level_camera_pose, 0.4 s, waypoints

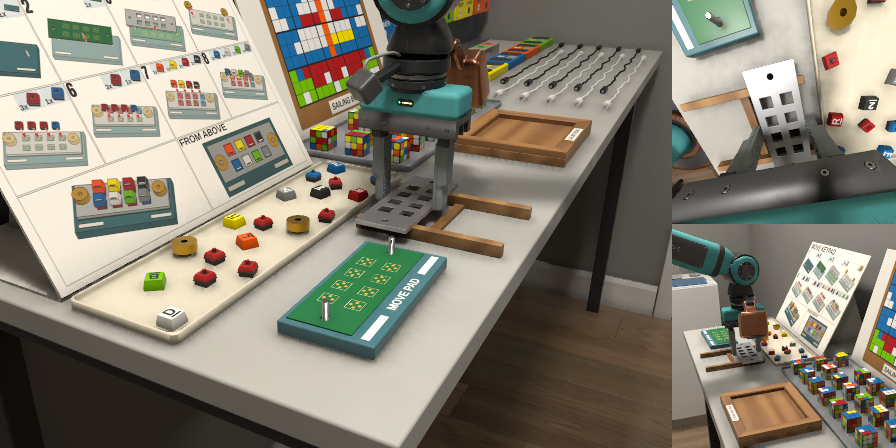R 82 266 696, 0 100 0, -87 0 49, 58. Camera 293, 0 40 92, 100 1 0
R521566424500600500413500549058

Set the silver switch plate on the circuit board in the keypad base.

R520559423500600500413500549053
